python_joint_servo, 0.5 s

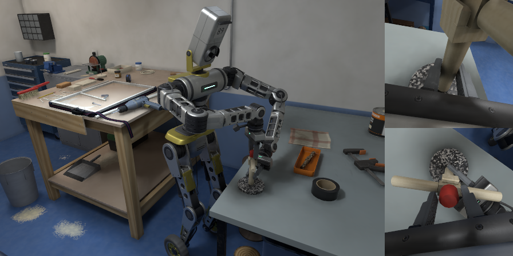R joints 86 20 -93 98 -95 87 -162, 416 -31 189, 0 0 -100, -87 50 0, 42. L joints 69 29 -122 86 -136 -24 20, 416 -35 69, 15 -93 -32, -99 -16 0, 25. Torso joints 446. Base. Camera 1055 -994 845, -67 62 -42, 69 73 -3
right.servo_j([1.494, 0.357, -1.616, 1.708, -1.650, 1.512, -2.834])
right.gripper.move(0.042)
left.servo_j([1.201, 0.510, -2.123, 1.503, -2.378, -0.420, 0.348])
left.gripper.move(0.025)
torso.move(0.446)
base.move(0.000, 0.000, 0.000)

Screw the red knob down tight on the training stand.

right.servo_j([1.482, 0.358, -1.601, 1.708, -1.659, 1.522, -2.347])
right.gripper.move(0.006)
left.servo_j([1.202, 0.510, -2.124, 1.504, -2.377, -0.421, 0.350])
left.gripper.move(0.000)
